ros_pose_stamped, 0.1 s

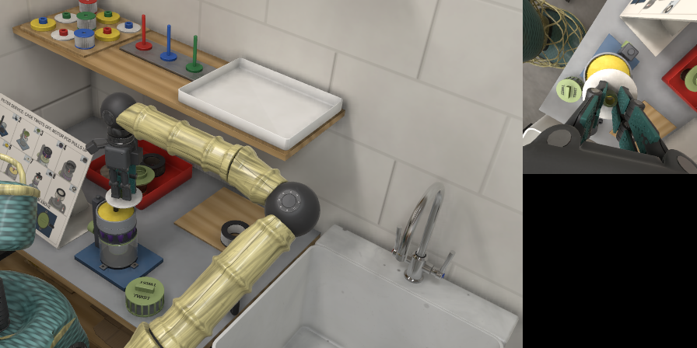R 551 25 245, 0 -2 -100, 99 14 0, 20. Base. Camera -576 -673 1261, 78 23 -58, 35 -93 10
pose: {position: {x: 0.5506, y: 0.0248, z: 0.2450}, orientation: {x: 0.657, y: 0.754, z: -0.005, w: 0.006}}
gripper: {position: 0.0200}
base: {forward: 0.0000, left: 0.0000, turn_left: 0.000}

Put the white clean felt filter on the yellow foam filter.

pose: {position: {x: 0.5390, y: 0.0410, z: 0.2405}, orientation: {x: 0.655, y: 0.756, z: -0.006, w: 0.002}}
gripper: {position: 0.0189}
base: {forward: 0.0001, left: 0.0001, turn_left: 0.000}
